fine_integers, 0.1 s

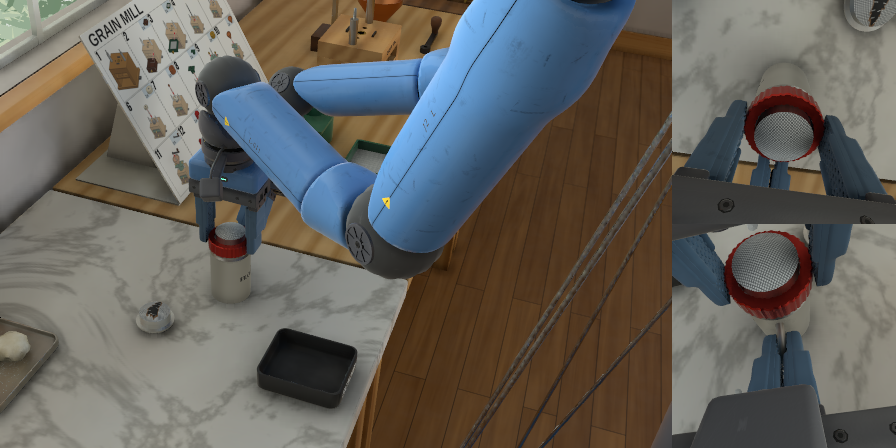R 531 26 62, -19 68 -71, 96 28 0, 6. L 517 76 99, 0 0 -100, 96 29 0, 59. Base. Camera -93 748 783, 44 -68 -59, -81 -59 7
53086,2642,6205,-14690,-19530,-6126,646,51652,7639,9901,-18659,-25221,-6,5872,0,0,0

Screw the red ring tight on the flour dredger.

53068,2640,6215,-14676,-19533,-6116,2,51674,7639,9866,-23724,-20529,-11,4470,-8,-10,0
